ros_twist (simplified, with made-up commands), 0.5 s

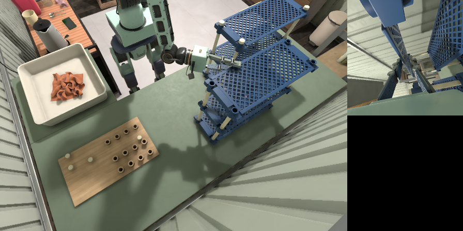R 620 195 1169, 73 69 0, -1 0 -100, 22. Base. Camera 887 -284 1738, -34 23 -91, 53 84 1

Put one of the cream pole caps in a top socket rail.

twist: {linear: {x: -0.038, y: -0.037, z: 0.007}, angular: {x: 0.00, y: 0.00, z: 0.00}}
gripper: {position: 0.022}
cmd_vel: {linear: {x: 0.000, y: 0.000}, angular: {z: 0.000}}
